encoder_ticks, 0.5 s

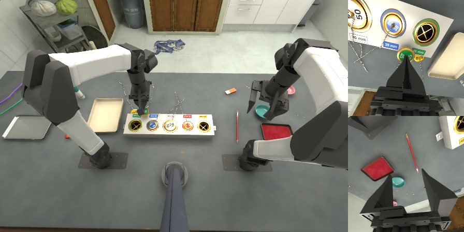R joints -12 -17 114 83 89 9, 210 -322 144, 2 1 -100, 36 93 1, 75. L joints 32 5 107 68 91 35, 264 143 84, 0 1 -100, -4 100 1, 2. Camera -92 1 629, 51 1 -86, 2 -100 0
1913,1850,3342,2989,3064,2152,75,2415,2110,3269,2819,3078,2444,2

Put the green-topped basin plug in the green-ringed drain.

1913,1850,3342,2989,3064,2152,75,2425,1948,3432,2812,3079,2376,0
